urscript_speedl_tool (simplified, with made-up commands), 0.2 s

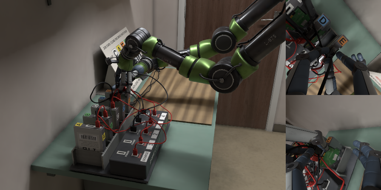R -108 527 1209, -71 39 -58, -32 56 77, 100, tips 0 -59 145, 12 58 147, -12 58 147. L -105 517 1167, -24 97 -6, -42 -5 91, 33, tips 0 16 147, 12 -19 145, -12 -51 147. Base. Camera 690, -1 43 90, 100 2 0

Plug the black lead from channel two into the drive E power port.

right: speedl(in_tool([0.000, 0.000, 0.000, 0.00, 0.00, 0.00]), a=5)
right: rq_move(57)
right: set_thumb([0.000, 0.000, 0.000])
right: set_index([0.000, 0.000, 0.000])
right: set_middle([0.000, 0.000, 0.000])
left: speedl(in_tool([0.000, 0.000, 0.000, 0.00, 0.00, 0.00]), a=5)
left: rq_move(206)
left: set_thumb([0.000, -0.009, -0.002])
left: set_index([0.000, 0.020, 0.008])
left: set_middle([0.000, 0.000, 0.000])
set_base([0.000, 0.000, 0.00])
